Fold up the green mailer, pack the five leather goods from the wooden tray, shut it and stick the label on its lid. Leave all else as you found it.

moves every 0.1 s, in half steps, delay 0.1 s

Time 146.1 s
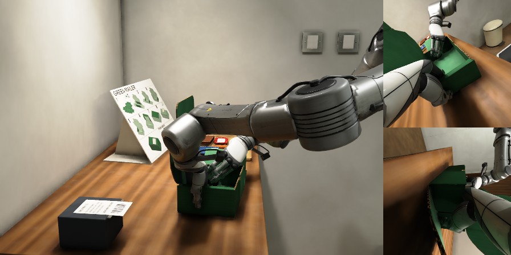C512 R514607557425566504485490402000t517542633i524555636m505556634r489557631e625571630 L502605503500600500480500402005t518457632i524436634m506434634r489433631e553530420

Rt503527488 L502502504t501482493i499510497m500503499r500502500
Rt503527488 L502502504t501482492i499511496m500504499
Rt503527488 L501504505t501480492
Rt503527488 Lt501479491i498512496m500505499r500503499
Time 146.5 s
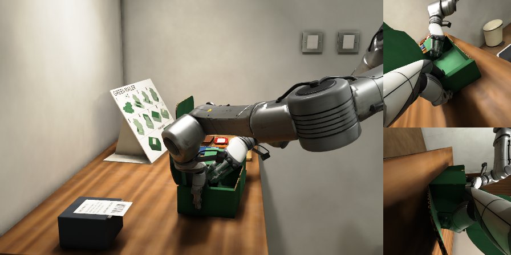C512 R514607557425566504485490402000t517542633i524555636m505556634r489557631e625571629 L502605503500600500480500402005t518457632i525437634m506435634r489434631e553531420

Rt503527488 L502502504t502477490i498513496
Rt503527488 L502502504t502476489i498513495m500505498
Rt503527488 Lt502474488i498514494
Rt503527488 Lt502473488i498515494m500506498
Rt503527488 Lt502472487
Rt503527488 Lt502471486
Rt503527488 Lt503470485i497516493m500506497
Rt503527488 Lt501484494i499508497m500503499r500501500
Rt503527488 Lt500501500i501500500m499500500r500501500
Rt503527488 Lm500499500r500499500
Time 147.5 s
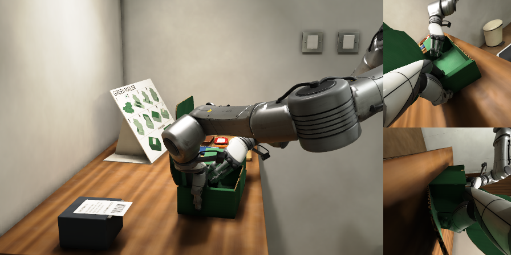C512 R514607557425566504485490402000t517542633i524555636m505556634r489557631e625571629 L502606503500600500480500402005t517457633i524437635m507436634r489435631e553531420

Rt503527488 L502504504i500499500
Rt503527488 Lt500499500m500499500r500498500
Rt503527488 Lt500499500i500499500m500498500r500498500
Rt503527488 Lt500503499i500495500m500495500r500495500
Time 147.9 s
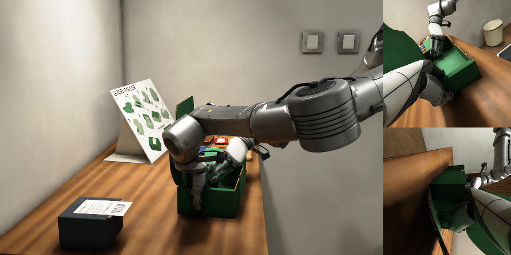C512 R514607557425566505485490402000t517542633i524555636m505556634r489557631e625571629 L503606504500600500480500402010t517461633i525435635m506434634r489433631e553531421

Rt503527488 Lt498511500i500490500m500489500r500491500
Rt503527488 Lt497517500i499485500m500488501r500489500
Rt503527488 Lt498513501i499486500m500492501
Rt503527488 Lt499505501
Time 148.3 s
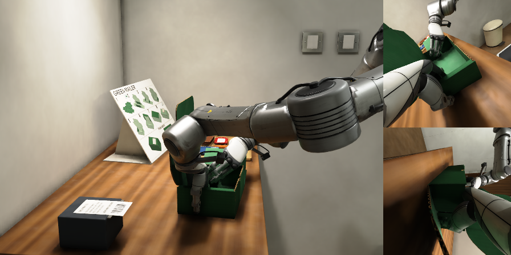C512 R514607557425566505485490402000t517542633i524555636m505556634r489557631e625571629 L503606504500600500480500402036t515474633i525422635m506422635r489423631e553531421

Rt503527488 Li500501500
Rt503527488 Li501506500r500501501
Rt503527488
Rt503527488 L500478500
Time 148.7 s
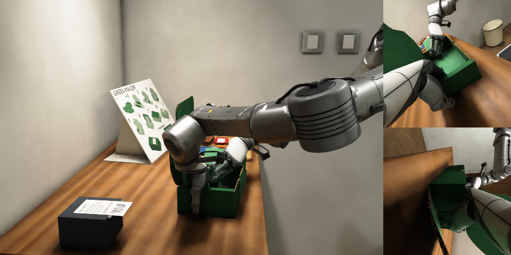C512 R514607557425566505485490402000t517542633i524555636m505556634r489557631e625571629 L503606504500600500480500402039t514476634i525421635m506420635r489421631e553531421

Rt503527488 L500440500
Rt503527488 L503416495
Rt503527488 L507416483e496448470
Rt503527488 L513444473i499501500m500501500
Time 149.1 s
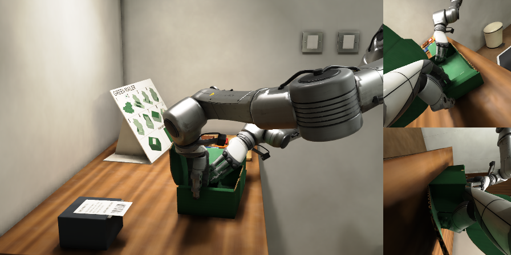C512 R514607557425566504485490402000t517542633i524555636m505556634r489557631e625571629 L503593503499600500480500402039t514476634i525422635m506420635r489422632e553526417

Rt503527488 L516486463
Rt503527488 L514514467m500502500
Rt503527488 L507520483
Rt503527488 L502518497
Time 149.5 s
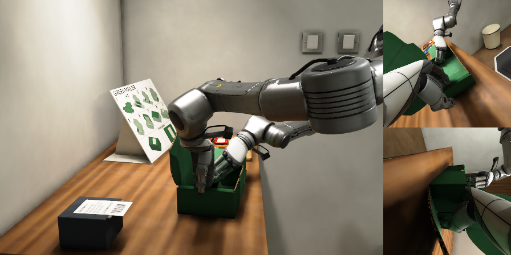C512 R514607557425566505485490402000t517542633i524555636m505556634r489557631e625571629 L506590496499600500480500402038t514476634i524423635m506421635r489422632e555521410

Rt503527488 L501522498
Rt503527488 L502524497
Rt503527488
Rt503527488 L500514496m500501503
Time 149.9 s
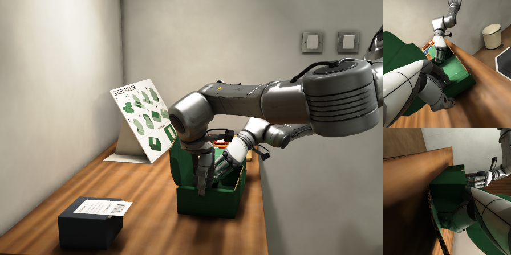C512 R514607557425566505485490402000t517542633i524555636m505556634r489557631e625571629 L506591497499600501480501402037t514476634i524423635m506422633r489422632e555522410

Rt503527488 L499508495i501500501
Rt503527488 L500506496
Rt503527488 L500508496
Rt503527488 L500510496m501501502
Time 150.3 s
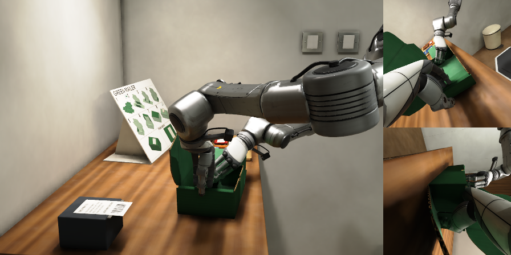C512 R514607557425566504485490402000t517542633i524555636m505556634r489557631e625571629 L506591497499600501480501402037t514476634i525422636m506422635r489422632e555522410

Rt503527488
Rt503527488 Li500500499
Rt503527488 L499512497509500496500t500499500i500501499m500503501r499501500
Rt503527488 L497512501530500492500
Rt503527488 L495514504548500488500m500503500
Rt503527488 L495516509556500486500
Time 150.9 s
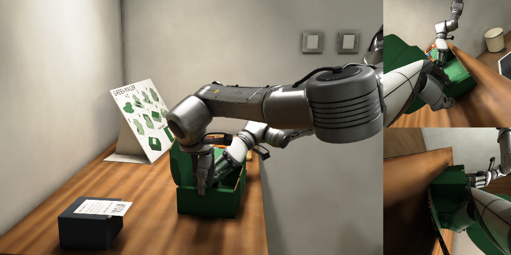C512 R514607557425566504485490402000t517542633i524555636m505556634r489557631e625571629 L506591497502599512480512403036t514475634i525423635m507423637r488422632e557526408

Rt503527488 L497512510545500489500m500500499
Rt503527488 L499506506524500495500m500499499
Rt503527488
Rt503527488
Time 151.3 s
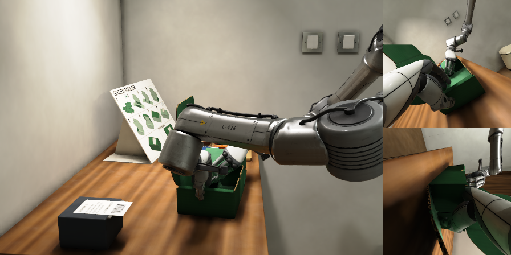C512 R514607557425566504485490402000t517542633i524555636m505556634r489557631e625571629 L505593500508591541481542411035t514475634i525423635m507425636r488423632e562539409

Rt503527488
Rt503527488 L494504510505500499500t501496500i500503500m500504500r500505500
Rt503527488 L485510526519500495500t501495500i500504500m500506500r500506500
Rt503527488 L487514531514500496500t501495500i500504500m500506500r500506500e490520541
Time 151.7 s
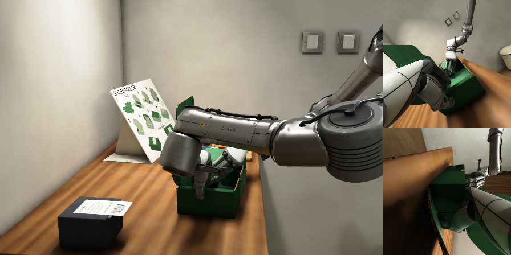C512 R514607557425566505485490402000t517542633i524555636m505556634r489557631e625571629 L505593500508590543481544412033t514474634i525424635m507425636r488424632e562540410

Rt503527488 L494516522489498503500t501496500i500504500m500506500r500506499e483486518
Rt503527488 L500514516465500508500t500499500i500504501m500506500r500506500e477462508
Rt503527488 L503516518452500512500i500504500m500506499r500506500e470450513
Rt503527488 L504522516450500511500i500505500m500500499r500505500e468448519
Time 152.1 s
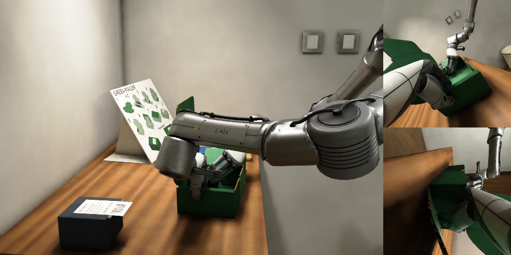C512 R514607557425566505485490402000t517542633i524555636m505556634r489557631e625571629 L503596505508592538481539410025t515472635i525430636m507433636r488432631e559538415

Rt503527488 L503526511456500509500i500506500r500506500
Rt503527488 L501530505464500510500i500505500m500498500r500501500
Rt503527488 L499530502473500507500t501496500i499501500r500501499
Rt503527488 L499526495484498504500t502481495i498508497m499504499r501504499
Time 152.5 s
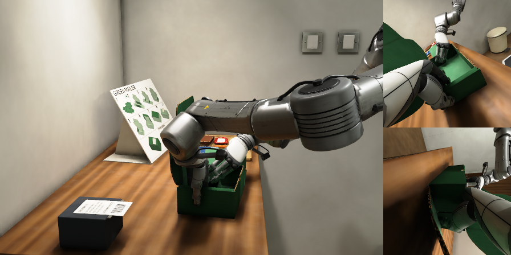C512 R514607557425566504485490402000t517542633i524555636m505556634r489557631e625571629 L503602506501600507480507402022t515472635i525436636m507433635r488437632e553530419

Rt503527488 L497518485t504467488i497516493m499509497r501505498
Rt503527488 L497510485t505461481i497522489m499511495r500507497
Rt503527488 L500502493t503469485r500508497
Rt503527488 Lt502471486i497522490m500509497
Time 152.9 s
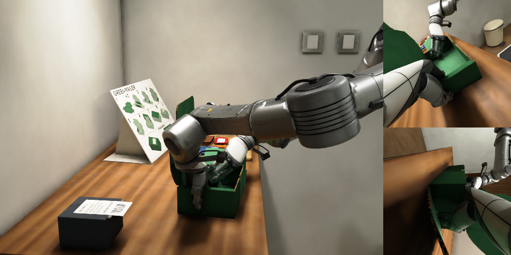C512 R514607557425566505485490402000t517542633i524555636m505556634r489557631e625571629 L503606504500600500480500402004t517459631i524440634m506438633r489438631e553529420

Rt503527488 L499498497t502470486
Rt503527488 L499496497t502469485i496523490m500510496r500509496
Rt503527488 Lt502468484i496524489m500511495
Rt503527488 L499496497t502468484m499512495
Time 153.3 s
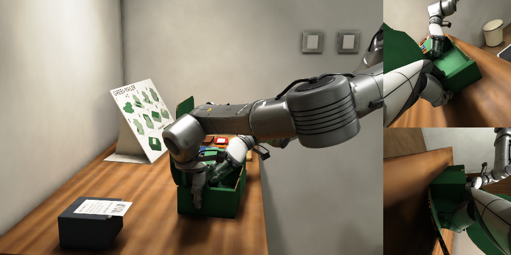C512 R514607557425566505485490402000t517542633i524555636m505556634r489557631e625571629 L503605504500600500480500402003t517459632i526440635m506439634r489438631e553529420

Rt503527488 L501496498500500500500t502468484
Rt503527488 L501498498t502467484
Rt503527488 L499500497t502467484
Rt503527488 L499502497t502467483
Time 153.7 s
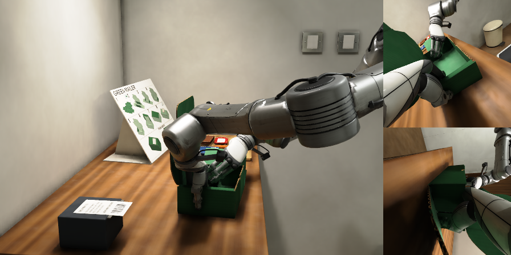C512 R514607557425566504485490402000t517542633i524555636m505556634r489557631e625571629 L503605504500600500480500402003t517459632i525441635m505439634r489439631e553529420

Rt503527488 Lt501467483
Rt503527488 L501502498t501467484
Rt503527488 L500504500t501467484m500512494
Rt503527488 Lt501467484
Rt503527488 L501506498t501467484
Rt503527488 Lt501467484
Rt503527488 L499506497t500467484
Rt503527488 Lt500467484
Rt503527488 Lt500467484
Rt503527488 Lt500467484
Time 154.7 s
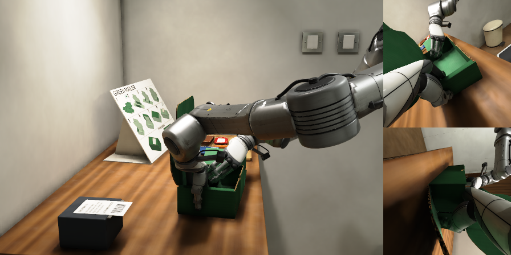C512 R514607557425566504485490402000t517542633i524555636m505556634r489557631e625571629 L503605504500600500480500402003t517460633i525441635m505440634r489439631e553530421

Rt503527488 L500508496509500512500t500467484i496522489m501512493
Rt503527488 L501508494526502536500t499467484e536522438
Rt503527488 L503510490534502554500t499467484e552530417
Rt503527488 L506514490527502562500t499467484e558538423
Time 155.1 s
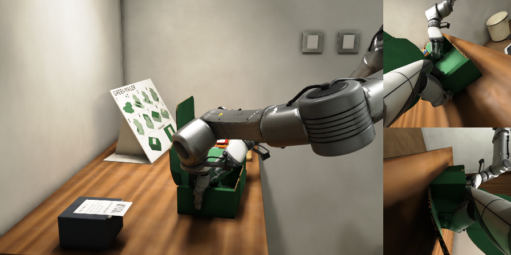C512 R514607557425566504485490402000t517542633i524555636m505556634r489557631e625571629 L503605504483598511478507403003t517460633i523441635m508440634r489439631e556531414

Rt503527488 L508516493518500561500t499468484
Rt503527488 L506516497515500555500t504464481m498510495r500505498
Rt503527488 L506518497513500545500t504464481
Rt503527488 L505518499511500537500t504464481
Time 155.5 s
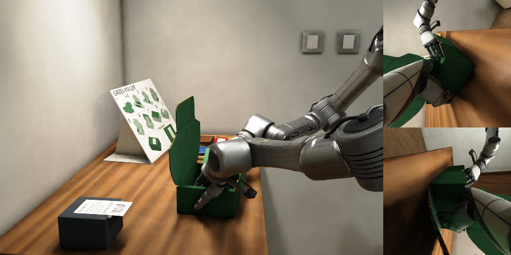C512 R514607557425566505485490402000t517542633i524555636m505556634r489557631e624571629 L503606504446581523473509404003t517459632i523441635m507439634r489438631e568540401

Rt503527488 L504522498509500528500t504465481r500506498
Rt503527488 L503524499508500523500t504464481
Rt503527488 L501526498503500518500t504465481
Rt503527488 L501530498502500513500t504464481
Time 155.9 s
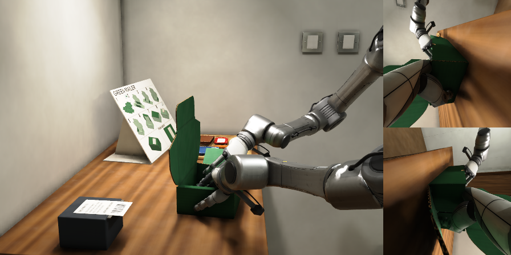C512 R514607557425566505485490402000t517542633i524555636m505556634r489557631e624571629 L503606504432568527472510405003t517459632i523441635m507440634r488438632e578552399

Rt503527488 L501532498t504464481r501507497
Rt503527488 Lt504464481
Rt503527488 Lt504464481
Rt503527488 Lt504464481
Rt503527488 Lt504464481
Rt503527488 Lt504464481
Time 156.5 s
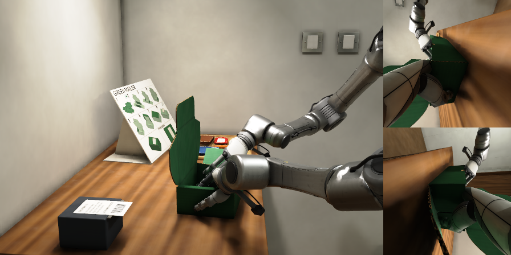C512 R514607557425566505485490402000t517542633i524555636m505556634r489557631e624571629 L503606504432568527472509404003t517460633i523441635m507440634r489439631e579553399

Rt503527488 Lt504464481
Rt503527488 Lt502481492i499512495m499505497r500503499
Rt503527488 Lt500499500i500501500m500501500r500501500
Rt503527488 Lt500501500i500499500m500499500r500499500
Rt503527488
Rt503527488 Lt500499499i500499500m500498500r500498500
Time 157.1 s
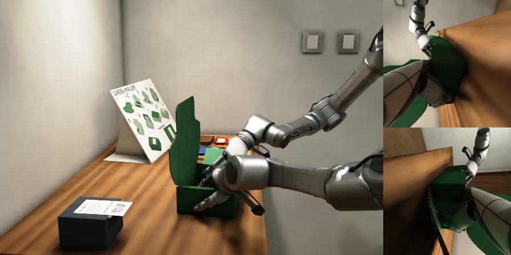C512 R514607557425566505485490402000t517542633i524555636m505556634r489557631e624571629 L503607504433569527472510405007t516463633i523440635m507439635r489438632e579553399

Rt503527488 Lt500499499i500499500r500498500
Rt503527488 Lt500503500i500495500m500495500r500495500
Rt503527488 Lt499508500i500489500m500491500r500491500
Rt503527488 Lt498513501i501487501m500489501r500489500
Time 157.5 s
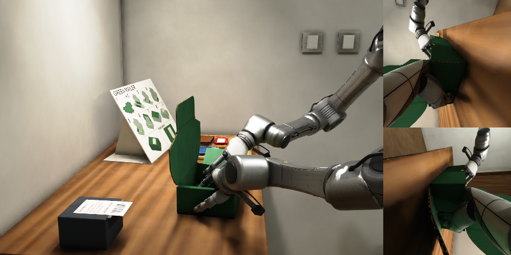C512 R514607557425566505485490402000t517542633i524555636m505556634r489557631e624572629 L504607504433569527472510405013t516465633i523436635m507435635r489434632e578552399

Rt503527488 Li501489501m500490501r500490500
Rt503527488 Lt499505501i501494500
Rt503527488 Lm500497500
Rt503527488
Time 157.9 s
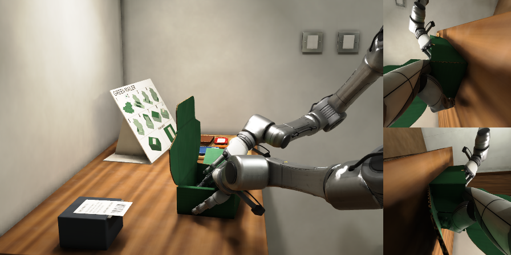C512 R514607557425566505485490402000t517542633i524555636m505556634r489557631e624572629 L504607504433569527472510405037t514476634i524423635m507423636r489422632e578552399

Rt503527488
Rt503527488 L496524495502500513500
Rt503527488 L493518496501500510500
Rt503527488 L491498499498500496500
Rt503527488 L488468500492500477500
Rt503527488 L486444504488498465500
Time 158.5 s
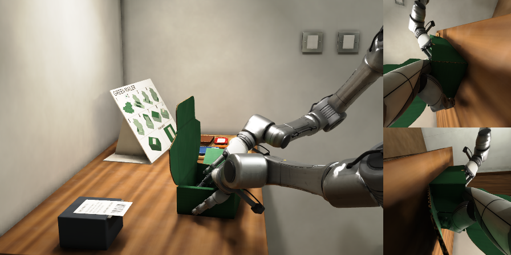C512 R514607557425566505485490402000t517542633i524555636m505556634r489557631e624572629 L503607504436573525473509404037t514476634i524423635m507423635r489422632e576550399

Rt503527488 L491440504481496457500e430400522
Rt503527488 L495446504480498451500
Rt503527488 L495448504481498450500i501501500
Rt503527488 L496450500481498450500
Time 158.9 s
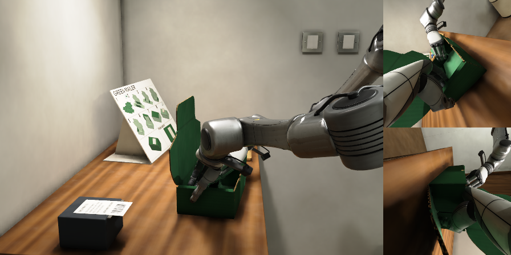C512 R514607557425566505485490402000t517542633i524555636m505556634r489557631e625572629 L502597504461591514477505403038t514476634i524422635m507423635r489422632e562530403

Rt503527488 L501456491480498451500
Rt503527488 L508470479485498459500
Rt503527488 L515494465492500474500i499500500
Rt503527488 L514512467496500486500
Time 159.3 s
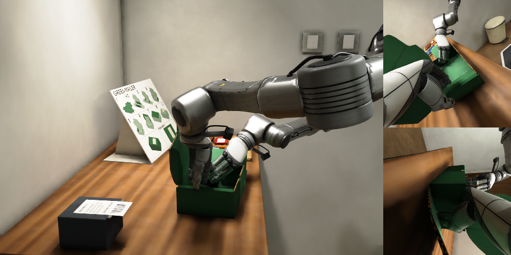C512 R514607557425566505485490402000t517542633i524555636m505556634r489557631e625572629 L504589501493600501480500402037t514476634i525423635m507423635r489422632e554519411

Rt503527488 L508518482
Rt503527488 L502518497
Rt503527488 L501522498
Rt503527488 L501518498
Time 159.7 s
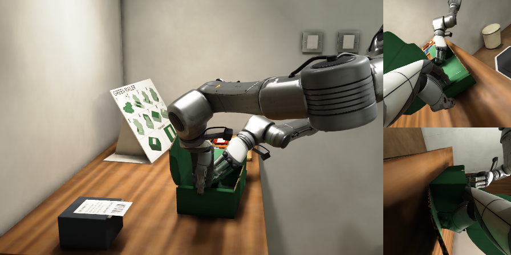C512 R514607557425566505485490402000t517542633i524555636m505556634r489557631e625571629 L506590497499600501479501402038t514476634i524423635m506421635r489422632e555520410

Rt503527488 L500510496497500498500i501499500
Rt503527488 L500506496m500503501
Rt503527488
Rt503527488 Lm500504500
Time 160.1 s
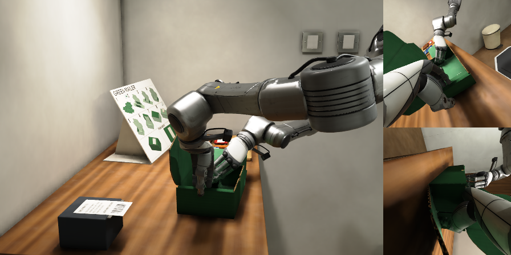C512 R514607557425566505485490402000t517542633i524555636m505556634r489557631e625572629 L506591497499600501479501402039t514476634i525422635m506420636r489422632e555521410

Rt503527488 Lm500505500
Rt503527488 Li500499501
Rt503527488 L498508499509500496500t500497500i500500501m500502500r500503500
Rt503527488 L496508500531500490500t501492498i499504499m500503499r500504500
Rt503527488 L495510504548500488500t500493499i499504499
Rt503527488 L497512510558500487500t500502501i500501500m500502500r500499500
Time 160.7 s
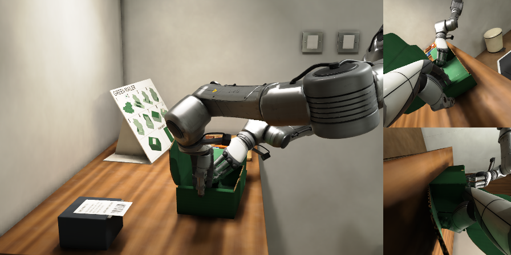C512 R514607557425566505485490402000t517542633i524555636m505556634r489557631e625572629 L506592497502599511479511403034t515473634i525423636m506422635r489425632e556525409

Rt503527488 L498512511547500490500t499505501e521564512
Rt503527488 L499508506524500495500
Rt503527488
Rt503527488 L501500503
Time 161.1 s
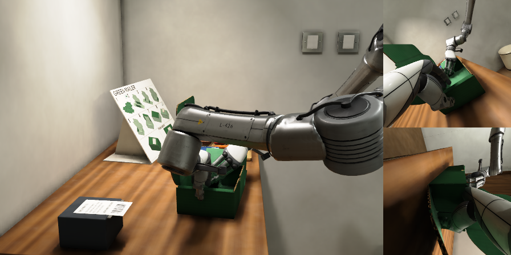C512 R514607557425566505485490402000t517542633i524555636m505556634r489557631e625571629 L505593500508591541481542411034t514474634i525424636m506424635r489424632e561536409

Rt503527488
Rt503527488
Rt503527488 L494504510507500500500t501496500i500504500m500504500r500504500
Rt503527488 L485510526519500495500t501495500i500506500m500505500r500506500
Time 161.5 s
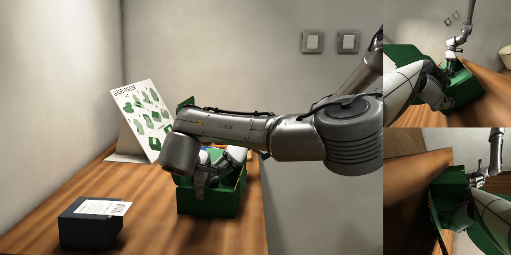C512 R514607557425566505485490402000t517542633i524555636m505556634r489557631e625571629 L505593500509590542481543412035t514475634i525424636m506424635r489424632e561537410

Rt503527488 L485514530514500496500t501495500i500506500m500505500r500506500
Rt503527488 L493514524489500503500t501496500i500506500m500505500r500506500
Rt503527488 L502512517465500508500t500501500i500506500m500505500r500506500
Rt503527488 L504516516452500512500i500506500m500505500r500506500
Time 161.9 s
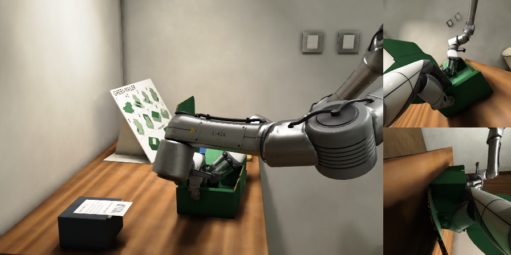C512 R514607557425566505485490402000t517542633i524555636m505556634r489557631e625571629 L503596505509590542481543412024t515472634i525432636m506431635r489432632e560540416

Rt503527488 L504522516449500512500i500501500m500505500r500506500e467442518
Rt503527488 L503526511456500512500t501489498i499504498m500501499e471452522
Rt503527488 L501528505465500508500t503472492i498512495m500504498r500504499e478468526
Rt503527488 L501528503475498507500t505460483i497520491m500508495r500507497
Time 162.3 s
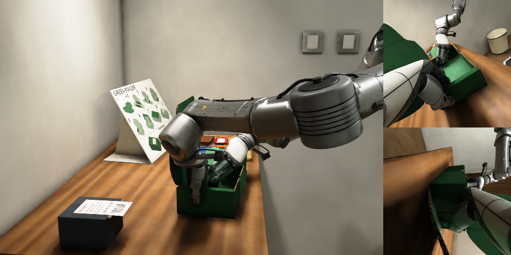C512 R514607557425566505485490402000t517542633i524555636m505556634r489557631e625571629 L503601506502600510479510403018t515470634i524437635m506435635r489437632e553529419

Rt503527488 L499526497484500504500t504461482i497518492m500509496
Rt503527488 L500524493t503466484i498515493m499507497r500505498
Rt503527488 L499522490498500499500t503468485i499517493r500504498
Rt503527488 Lt503468485
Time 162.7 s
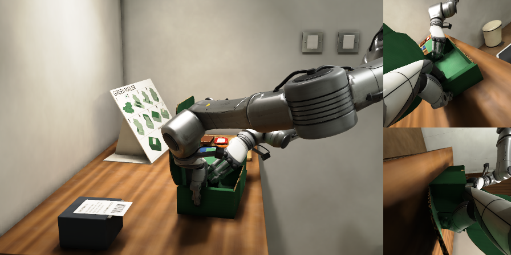C512 R514607557425566504485490402000t517542633i524555636m505556634r489557631e625571629 L502603504499600500479500402003t517460631i524442633m506440632r489440631e551526421

Rt503527488 L500520493t503468485
Rt503527488 L501516494t503469485i492516493r500504499
Rt503527488 Lt503469484i491516492
Rt503527488 Lt503469485
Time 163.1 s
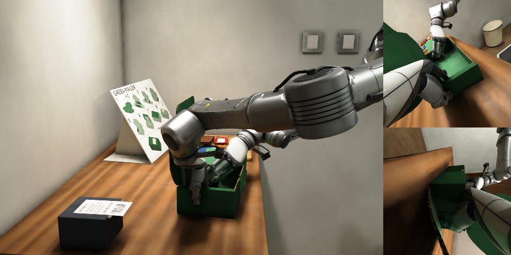C512 R514607557425566505485490402000t517542633i524555636m505556634r489557631e625571629 L502603504499600500479500402003t517459631i527441634m506439633r489439631e551526421

Rt503527488 L502514497t503470485i496519491
Rt503527488 Lt503470485
Rt503527488 L501514498t503470485
Rt503527488 L502516497t503469485i491518491
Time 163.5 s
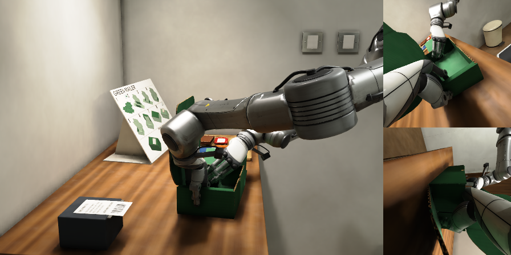C512 R514607557425566505485490402000t517542633i524555636m505556634r489557631e625571629 L502603504499600500479500402003t517459631i531441634m506439633r489439631e551526421

Rt503527488 L504516498t504469485
Rt503527488 Lt503469485i491517492
Rt503527488 L504518498t503469485
Rt503527488 L503520499t503470485i494518491
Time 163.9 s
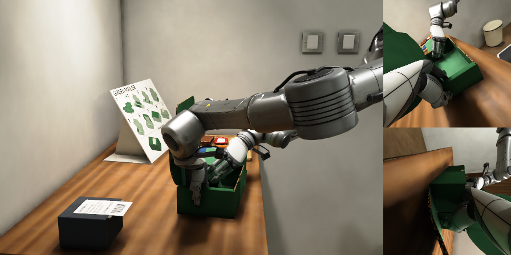C512 R514607557425566505485490402000t517542633i524555636m505556634r489557631e625571629 L502603504499600500479500402003t517459631i525440634m505439633r489439631e551526421

Rt503527488 L503522499t503470485i498520490
Rt503527488 Lt503470485
Rt503527488 L501522498t503470485
Rt503527488 Lt503470485
Rt503527488 Lt503470485
Rt503527488 Lt503470485
Rt503527488 Lt503470485
Rt501514495i499491496m500496498r500498499 Lt503470485
Rt500499500i500499500m500499500r500499500 Lt503470485
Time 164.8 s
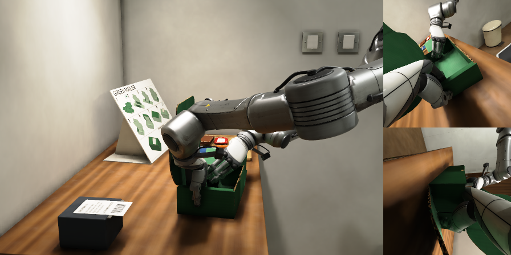C512 R514607557425566505485490402000t517542633i524555636m505556634r489557631e624571629 L502603504499600500478500402003t517459631i522440634m505439633r489439631e551527421

Ri500501500m500501500r500501500 Lt503470485
Lt503470485
Rt500501500i499501500m500501500r500502500 Lt503470485
Rt500500499i500502500m500502500r500502500 Lt503470485
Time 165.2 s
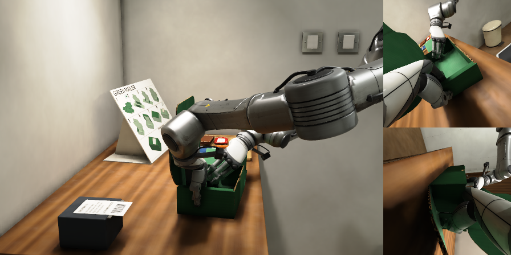C512 R514608557427568504485490402001t517539634i524556636m505557635r489558631e624571629 L502603504499600500478500402003t517459631i522440634m505439633r489439631e551527421

Rt499496500i500506500m500505500r500505500 Lt503470485
Rt499491500i501517501m500509501r500509500 Lt503470485
Rt498486501i500518499m501512501r500510500 Lt503470485
Rt497481500i500521497m501512500r500511500 Lt503470485
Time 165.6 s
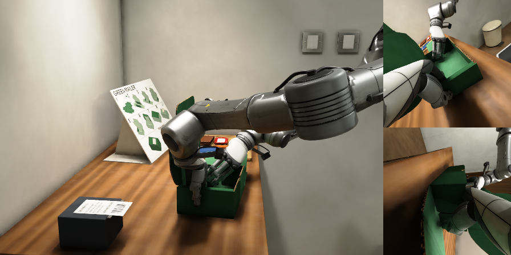C512 R514608557427568504484490402013t516536633i524566636m505565635r489566631e624571630 L502603504499600500478500402003t517459631i522440634m505439633r489439631e551527421

Rt497478500i500514498m501512500r500512500 Lt503470485
Rt497478499i501508501m500511500r500512500 Lt503470485
Rt497479498i501505502m500511500r500512500 Lt503470485
Rt497482498i500506501m500511500r500511500 Lt503470485
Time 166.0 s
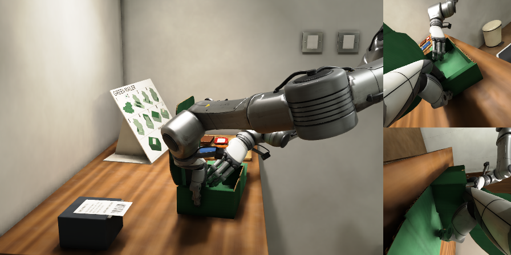C512 R514608557427568504485490402054t512511633i525584635m506580635r489581631e624570630 L502603504499600500478500402003t517459631i522440634m505439633r489439631e551527421

Rt498486498i500507500m500509500r500509500 Lt503470485
Rt499494499 Lt503470485
R495490504500502496500t500499500i500502500 Lt503470485
R489446503494506478500t501504501 Lt503470485
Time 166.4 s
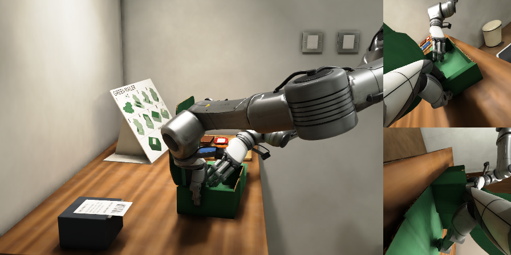C512 R515608557428570504484490402078t510496631i525591635m506590635r489591631e623570630 L502603504499600500478500402003t517459631i522440634m505439633r489439631e551527421

R486404496489508463500t501509502 Lt503470485
R492390493487506455500t501510502 Lt503470485
R505404480483514458500t501509502 Lt503470485
R521434459476530465500t501506501 Lt503470485
